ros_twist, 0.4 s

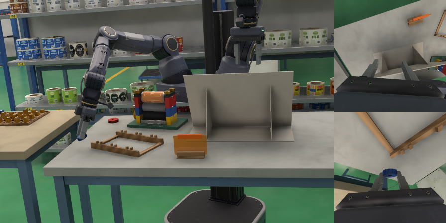R 687 -243 61, 31 -21 -93, 59 81 2, 37. L 427 373 323, 0 0 -100, -1 -100 0, 66. Base. Camera 1878 925 565, -82 -51 -26, -51 85 -8

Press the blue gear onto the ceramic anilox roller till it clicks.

right_twist: {linear: {x: -0.298, y: -0.019, z: 0.057}, angular: {x: 0.67, y: 0.69, z: -0.66}}
right_gripper: {position: 0.001}
left_twist: {linear: {x: 0.000, y: 0.000, z: 0.000}, angular: {x: 0.00, y: 0.00, z: 0.00}}
left_gripper: {position: 0.066}
cmd_vel: {linear: {x: 0.000, y: 0.000}, angular: {z: 0.000}}
